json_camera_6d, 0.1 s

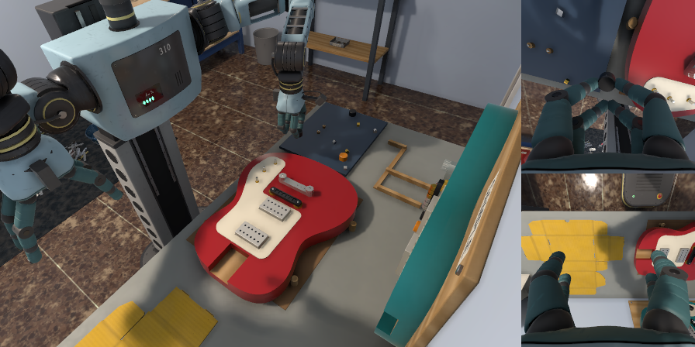R -277 61 482, 7 70 71, 60 -60 53, 112, tips 19 -66 131, 19 66 131, -19 66 131, -19 -66 131. L 89 -125 944, 8 70 71, -37 68 -63, 18, tips 18 15 130, 19 -19 131, -19 -5 130, -19 5 130. Base. Camera 684, -7 -71 -71
{"right": {"position": [-0.277, 0.061, 0.482], "rotation": [-0.796, -0.386, 0.466, 0.601, -0.595, 0.533], "gripper": 0.112, "thumb": [0.019, -0.066, 0.131], "index": [0.019, 0.066, 0.131], "middle": [-0.019, 0.066, 0.131], "ring": [-0.019, -0.066, 0.131]}, "left": {"position": [0.089, -0.125, 0.944], "rotation": [0.926, 0.210, -0.313, -0.368, 0.683, -0.631], "gripper": 0.018, "thumb": [0.018, 0.015, 0.130], "index": [0.019, -0.019, 0.131], "middle": [-0.019, -0.005, 0.130], "ring": [-0.019, 0.005, 0.130]}, "base": [0.000, 0.000, 0.000]}

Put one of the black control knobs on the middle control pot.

{"right": {"position": [-0.277, 0.061, 0.482], "rotation": [-0.796, -0.386, 0.466, 0.601, -0.596, 0.533], "gripper": 0.112, "thumb": [0.019, -0.066, 0.131], "index": [0.019, 0.066, 0.131], "middle": [-0.019, 0.066, 0.131], "ring": [-0.019, -0.066, 0.131]}, "left": {"position": [0.024, -0.086, 0.907], "rotation": [0.851, 0.329, -0.410, -0.521, 0.631, -0.575], "gripper": 0.003, "thumb": [0.018, 0.003, 0.126], "index": [0.019, 0.002, 0.123], "middle": [-0.019, 0.012, 0.121], "ring": [-0.019, -0.011, 0.121]}, "base": [0.000, 0.000, 0.000]}
